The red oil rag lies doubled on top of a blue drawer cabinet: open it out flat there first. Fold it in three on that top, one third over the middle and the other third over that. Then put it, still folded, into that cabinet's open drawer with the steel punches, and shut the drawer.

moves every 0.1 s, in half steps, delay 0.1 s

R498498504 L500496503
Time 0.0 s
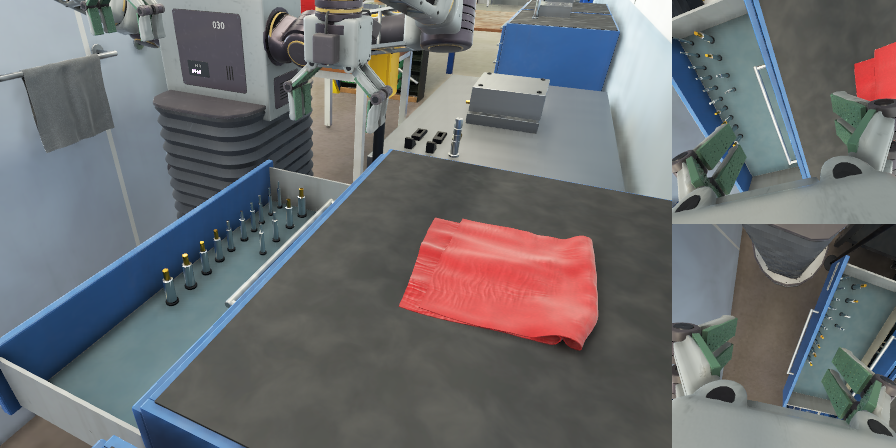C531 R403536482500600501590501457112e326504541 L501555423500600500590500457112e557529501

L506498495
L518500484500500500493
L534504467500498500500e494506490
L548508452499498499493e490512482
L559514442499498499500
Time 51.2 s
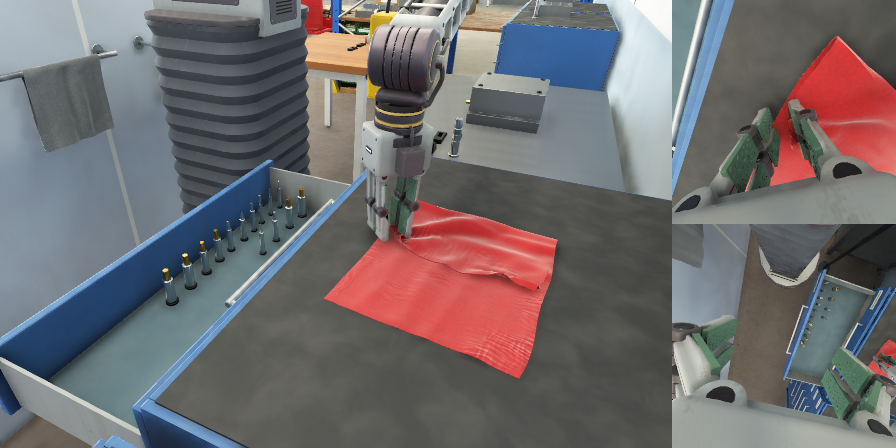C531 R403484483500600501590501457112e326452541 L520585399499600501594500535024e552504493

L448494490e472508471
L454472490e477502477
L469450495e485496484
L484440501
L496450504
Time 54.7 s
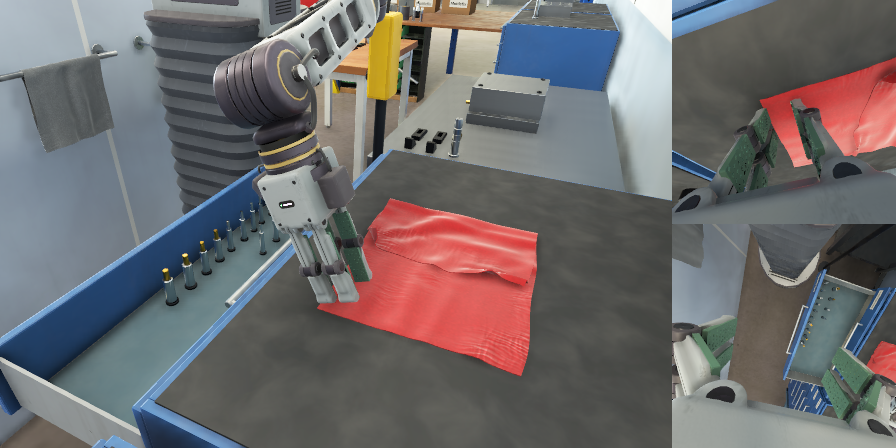C531 R403484482500600501590501457112e326452541 L502582361534593484542500591030e510511467

L498504507
L498504507
L500506506
L500506503
L498506504
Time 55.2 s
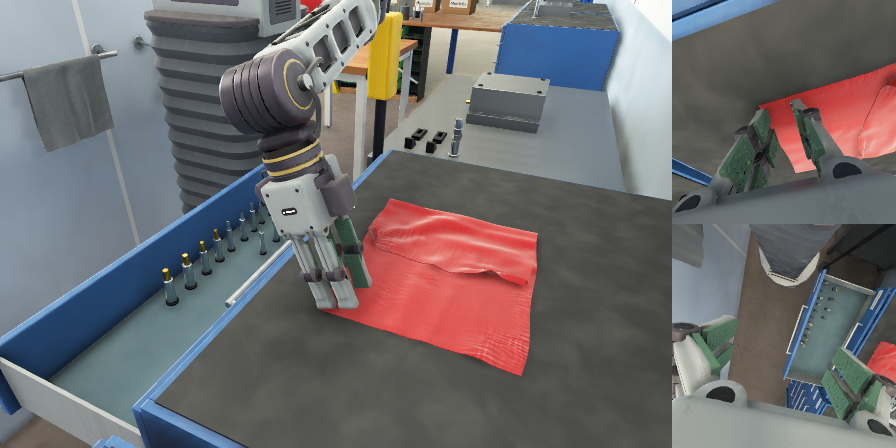C531 R403484482500600501590501457112e326452541 L502584361533593485542500591030e510512467

L500496506
hold
L498496504
hold
hold
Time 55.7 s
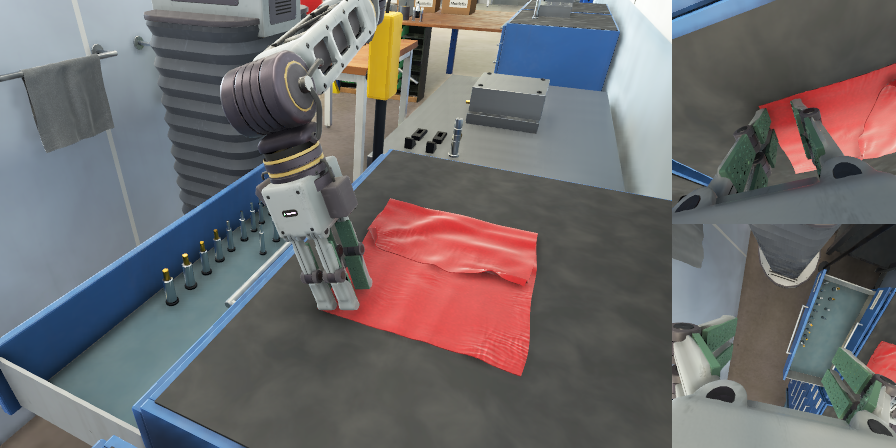C531 R403484482500600501590501457112e326452541 L502584361533593485542500591030e509512467

hold
L500498506
L500500506500500500492
L500500508
L501500510500500500490
L504500510
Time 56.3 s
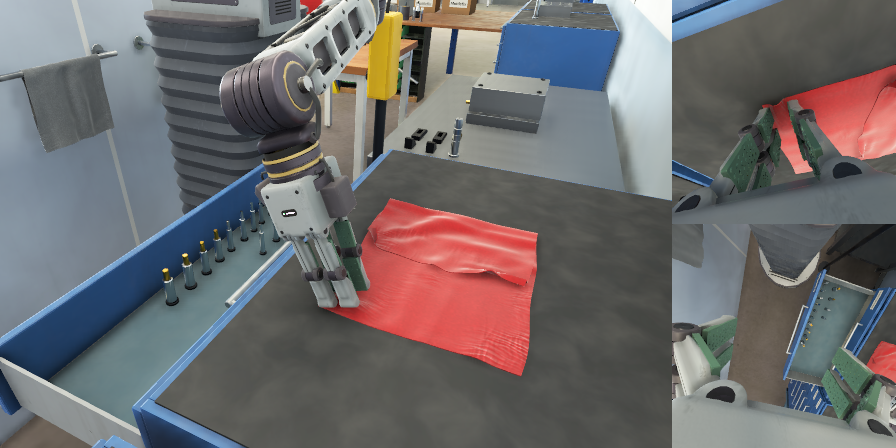C531 R403484483500600501590501457112e326452541 L502585362533593485542500591020e509512467

L504500510500500500492
L505500512
L502500511500500500496
L502500511
L504500510
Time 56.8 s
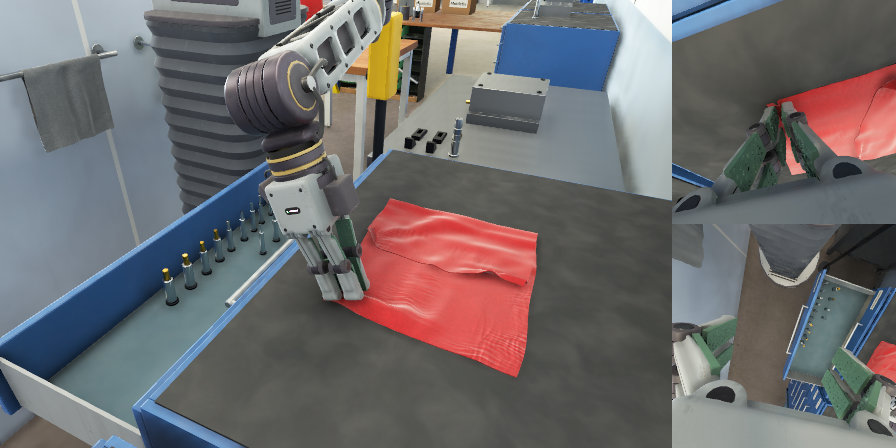C531 R403484483500600501590501457112e326452541 L502585363532593485543500590008e512512468

L505500512
L505502512
hold
hold
hold
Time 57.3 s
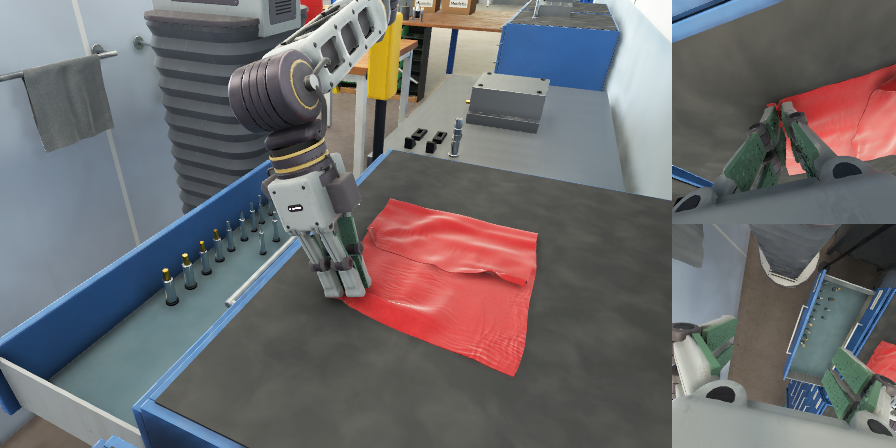C531 R403484483500600501590501457112e326452541 L503585364532593485543500591008e515512468

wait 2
L507484507502502514500
L509464510506504527500
L516442515508506533500
L514432522510508532500
L518426532511510525500
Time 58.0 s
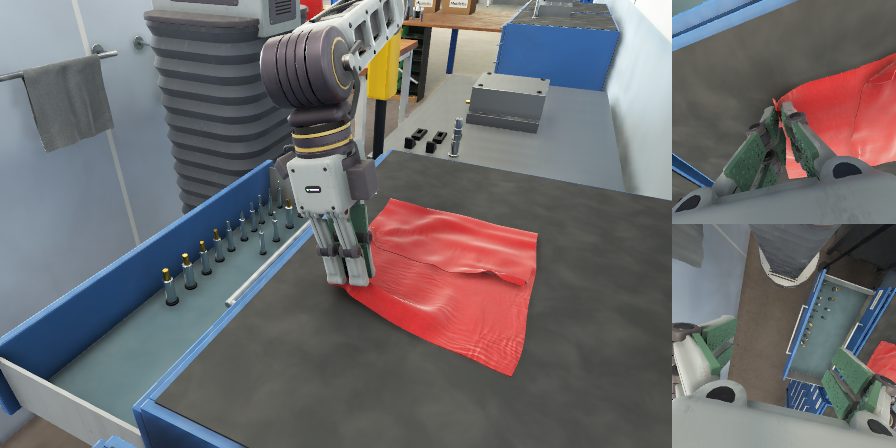C531 R403484482500600501590501457112e326452541 L505579365517598488545504589008e521510471

L518426541513512518500
L521432551512514511500
L526444560510518505500
L532458568508520503500e557480537
L534472574507520502500
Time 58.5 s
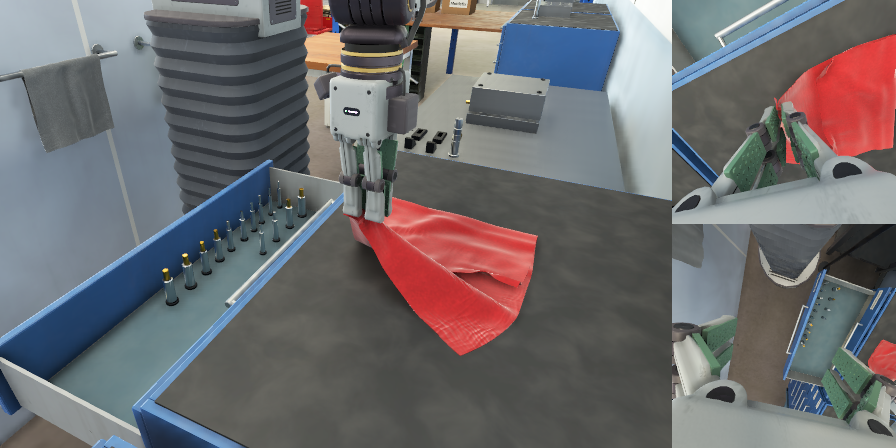C531 R403484482500600501590501457112e326452541 L510562376502600496555502583008e535505477

L534488574504520502500
L533506573504520502500
L529520565503518500500
L525528558503516500500
L519526548503514500500
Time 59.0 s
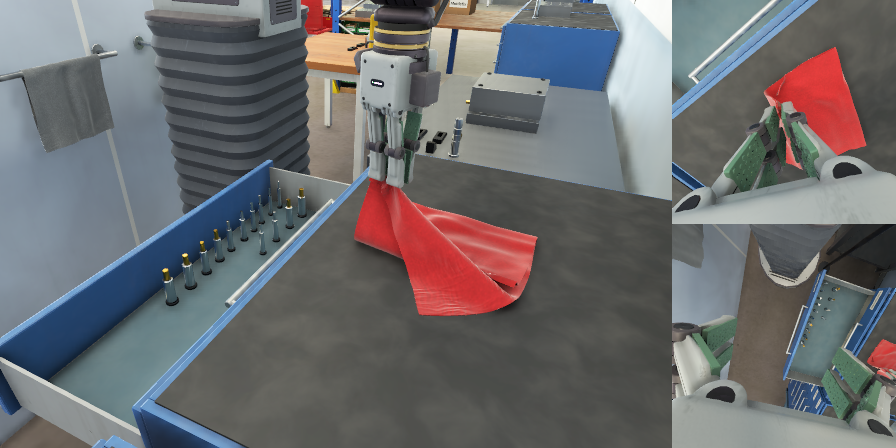C531 R403484483500600501590501457112e326452541 L519561394500600499569501572008e551501491

L514520533500510500500
L506510519500506500500
hold
hold
hold
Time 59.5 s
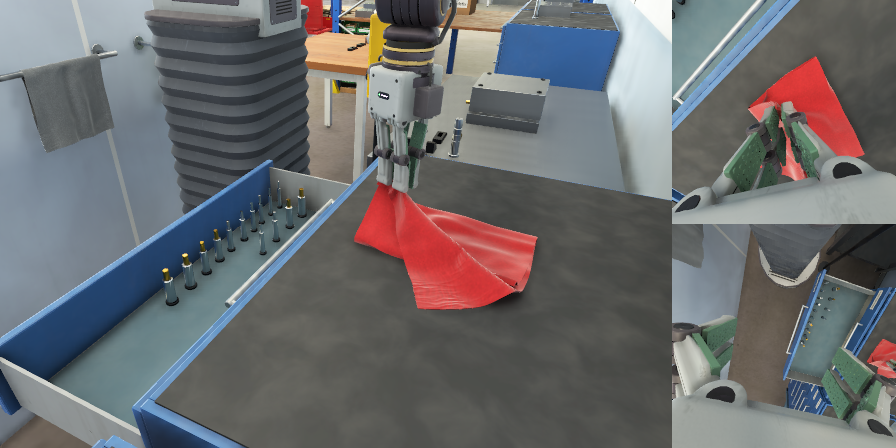C531 R403484482500600501590501457112e326452541 L522566401500600500575500566008e556500497

hold
L502512517500504500500
L505530530500510500500
L508542536500512500500
L507542534500512500500
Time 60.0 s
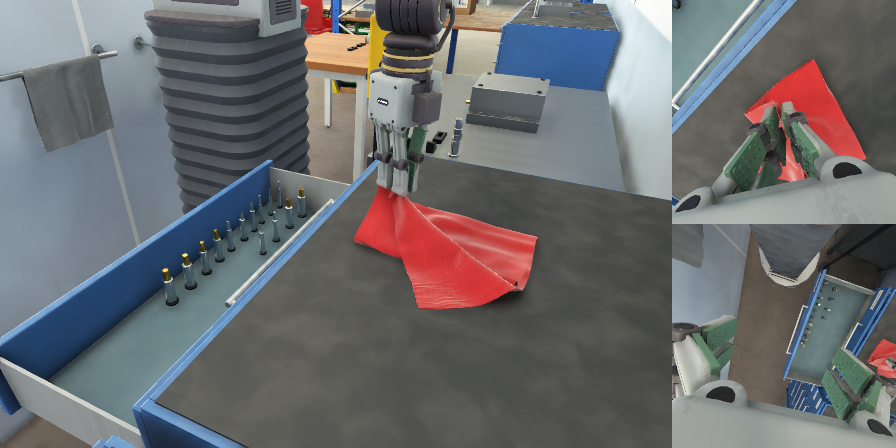C531 R403484482500600501590501457112e326452541 L523570404500600500577500564008e557499499

L504544529500512500500
L503542521500510500500
L502534517501506501500
L502522514500504500517
L504510513
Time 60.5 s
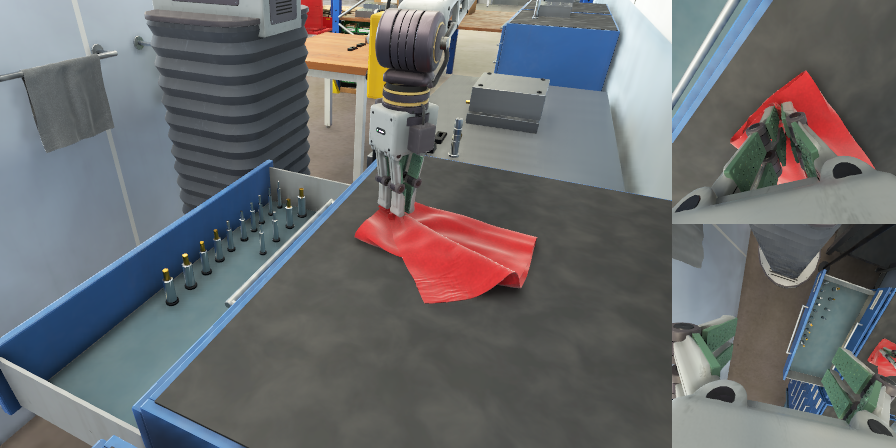C531 R403484482500600501590501457112e326452541 L524582410500600500583500556008e560499502

L505496514
L506474516
L505454509
L502442487496496498500
L501442459493492495500
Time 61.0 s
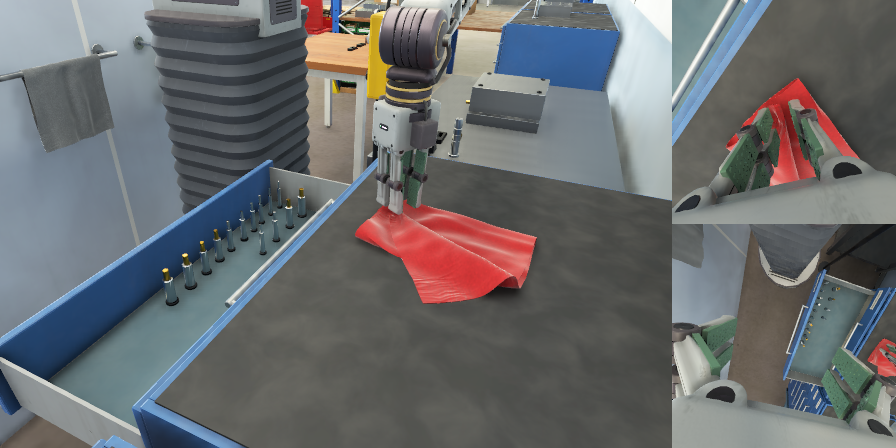C531 R403484483500600501590501457112e326452541 L526579413500600500583500556025e561497505

L504462427489486491500
L510486403485480486503
L513500395483478483500
L515500393483478483500e436528431
L513504400482480486500
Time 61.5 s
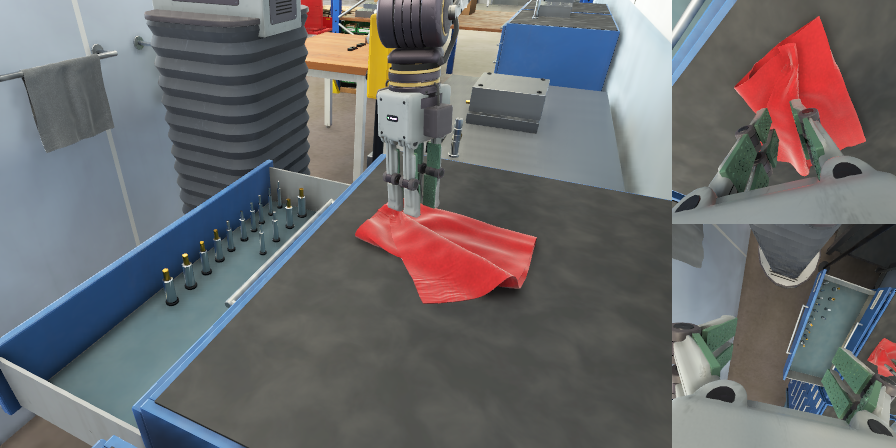C531 R403484482500600501590501457112e326452541 L528572392510599491575499567028e553502494

L512508409484484488500
L510518424489490491500
L508522434492496494500
L506524447
L505524461497500497500
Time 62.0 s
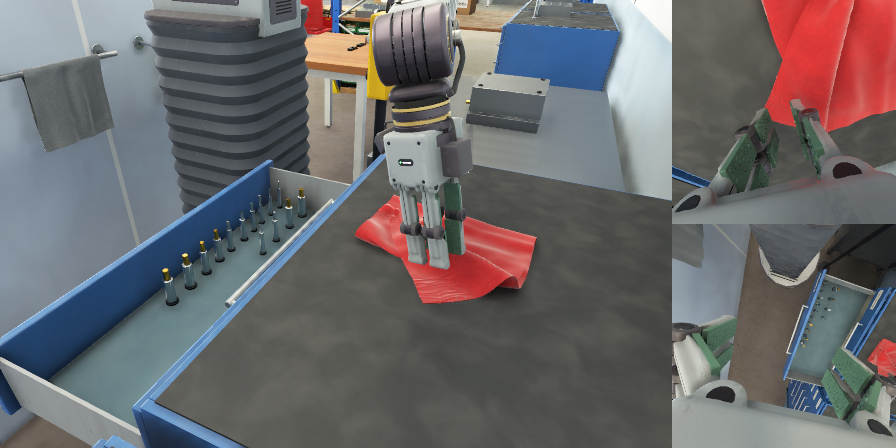C531 R403484483500600501590501457112e326452541 L531577369520597483566500575028e536508479

L503514479
hold
hold
hold
hold
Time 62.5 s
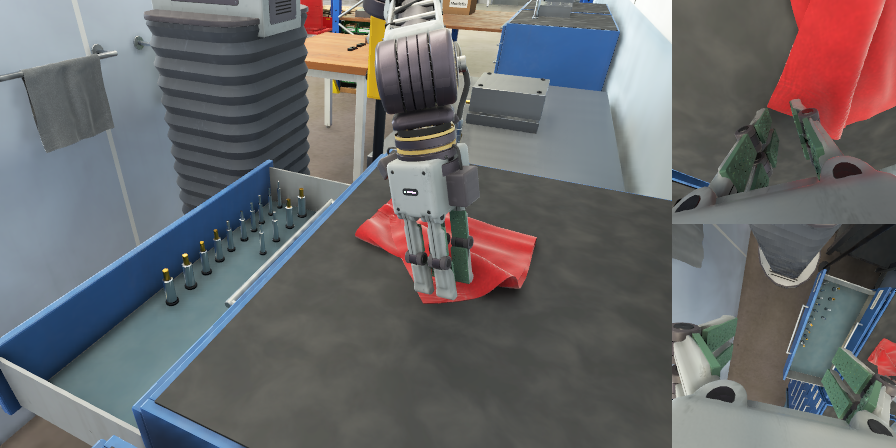C531 R403484482500600501590501457112e326452541 L532581362521596482566500575028e527510474

hold
hold
hold
L501498507500496500500
L504502510500494500500
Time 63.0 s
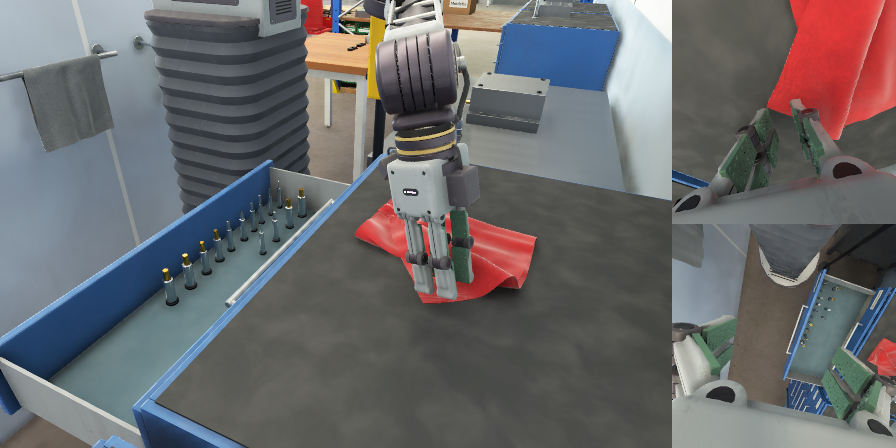C531 R403484482500600501590501457112e326452541 L532581362521596482566500575028e527510473

L504504510500492500500
L504502510500492500500
L504502510500492500500
L502502509499494499500
L501504507
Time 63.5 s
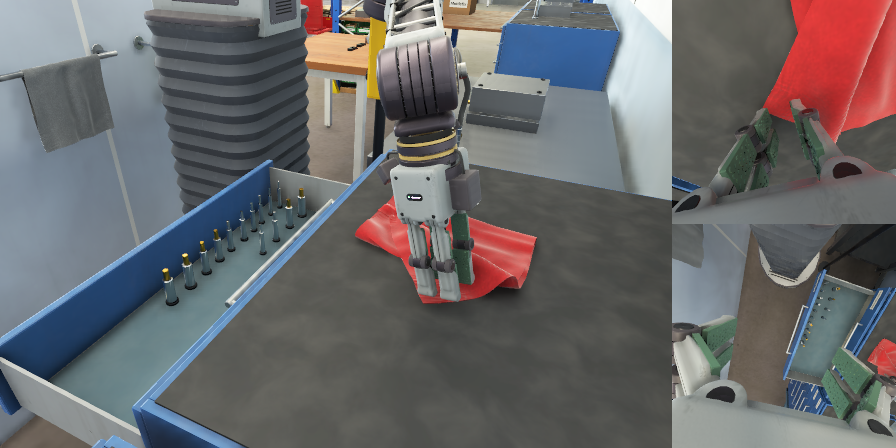C531 R403484482500600501590501457112e326452541 L533583364522596484561500580028e527511474

L498506507
L498506507
L498506504
L498506504
L500494506
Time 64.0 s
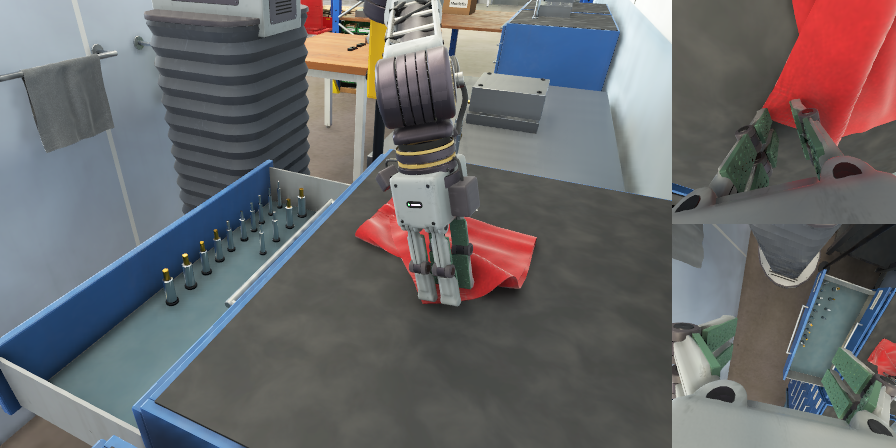C531 R403484483500600501590501457112e326452541 L534585364522596484560500580028e527512474

L500494506
hold
hold
hold
hold
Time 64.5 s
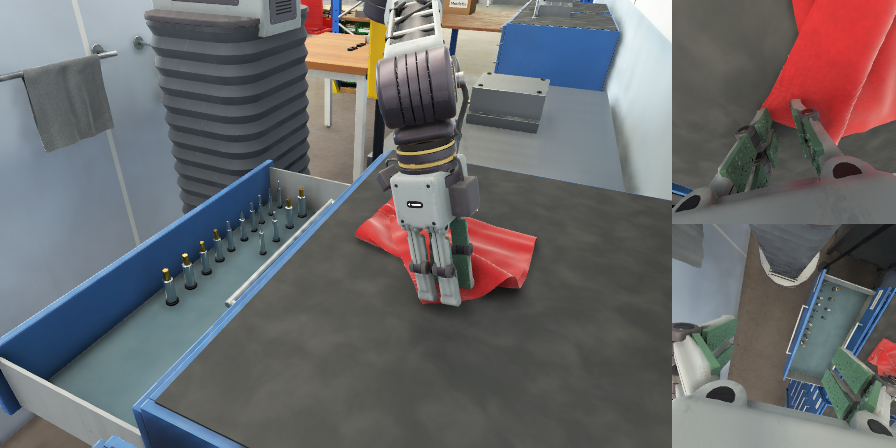C531 R403484482500600501590501457112e326452541 L534585364522596484560500580028e527512474

L498498504
L498500504500500500496
L500500506
L502500509500500500490
L504500510
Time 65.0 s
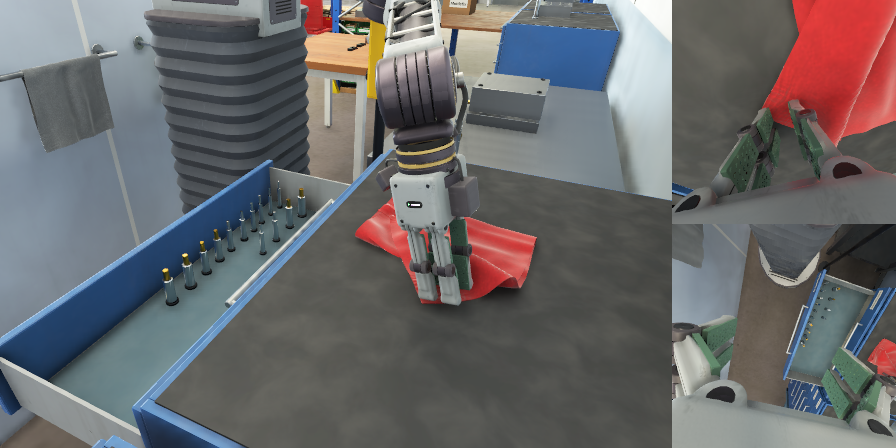C531 R403484483500600501590501457112e326452541 L533585364522596484560500580024e526512474

L505500512500500500494
L504500510
L504500510500500500497
L505500512
L505500512499500499495
